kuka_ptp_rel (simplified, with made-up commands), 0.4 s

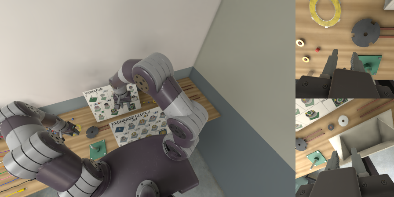R joints -28 12 31 93 0 44 43, 394 -8 1165, 0 0 -100, -25 -97 0, 31. L joints 31 42 33 82 0 24 -41, 406 401 979, -1 -1 -100, -17 -99 1, 33. Torso joints 890. Base. Camera 11 -23 1755, 54 -20 -82, -34 -94 0

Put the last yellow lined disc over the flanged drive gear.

R: PTP_REL {A1 0.00, A2 -0.06, A3 0.02, A4 0.07, A5 0.00, A6 -0.04, A7 0.01}
L: PTP_REL {A1 -3.38, A2 18.52, A3 -8.07, A4 -19.14, A5 -0.09, A6 8.66, A7 7.16}
